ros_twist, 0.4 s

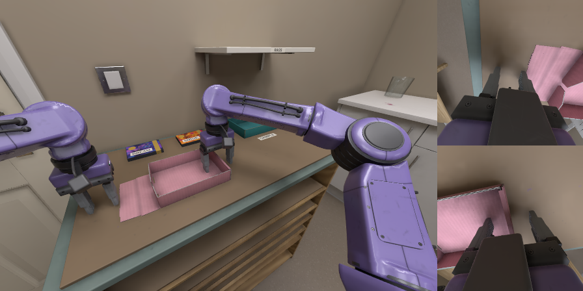R 518 -205 24, 1 -3 -100, 8 -100 3, 79. L 488 124 25, 0 0 -100, 9 -100 0, 42. Base. Camera 130 -36 353, 78 -34 -52, -40 -91 0

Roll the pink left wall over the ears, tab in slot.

right_twist: {linear: {x: 0.000, y: 0.000, z: 0.000}, angular: {x: 0.00, y: 0.00, z: 0.00}}
right_gripper: {position: 0.080}
left_twist: {linear: {x: 0.000, y: -0.011, z: -0.003}, angular: {x: 0.00, y: -0.01, z: 0.00}}
left_gripper: {position: 0.042}
cmd_vel: {linear: {x: 0.000, y: 0.000}, angular: {z: 0.000}}
